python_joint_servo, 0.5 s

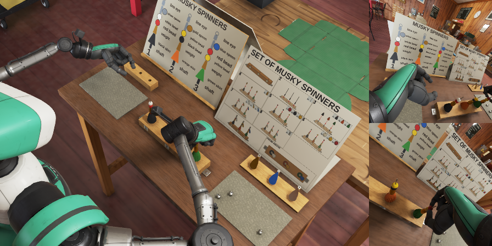R joints 75 44 -80 109 -137 76 -113, 523 -104 118, 1 0 -100, 100 1 1, 3, tips 18 33 106, 18 58 108, 7 44 64, -10 43 57, -22 41 53. L joints 17 60 -12 99 101 -41 27, 542 257 178, 12 -86 -50, -99 -13 0, 14, tips 15 -27 124, 15 -68 126, 6 -43 74, -10 -40 66, -21 -39 60. Torso joints 312. Base. Camera -10 -590 1181, 42 43 -80, 72 -69 1
right.servo_j([1.316, 0.766, -1.389, 1.911, -2.391, 1.329, -1.965])
right.gripper.move(0.003)
right.move_thumb(0.018, 0.033, 0.106)
right.move_index(0.018, 0.058, 0.108)
right.move_middle(0.007, 0.044, 0.064)
right.move_ring(-0.010, 0.043, 0.057)
right.move_little(-0.022, 0.041, 0.053)
left.servo_j([0.294, 1.045, -0.203, 1.731, 1.769, -0.719, 0.469])
left.gripper.move(0.014)
left.move_thumb(0.015, -0.027, 0.124)
left.move_index(0.015, -0.068, 0.126)
left.move_middle(0.006, -0.043, 0.074)
left.move_ring(-0.010, -0.040, 0.066)
left.move_little(-0.021, -0.039, 0.060)
torso.move(0.312)
base.move(0.000, 0.000, 0.000)

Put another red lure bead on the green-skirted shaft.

right.gripper.move(0.012)
right.move_thumb(0.018, 0.028, 0.107)
right.move_index(0.018, 0.065, 0.108)
right.move_middle(0.007, 0.044, 0.068)
right.move_ring(-0.010, 0.042, 0.059)
right.move_little(-0.022, 0.041, 0.054)
left.move_thumb(0.015, -0.026, 0.124)
left.move_index(0.015, -0.067, 0.126)
left.move_little(-0.021, -0.039, 0.059)
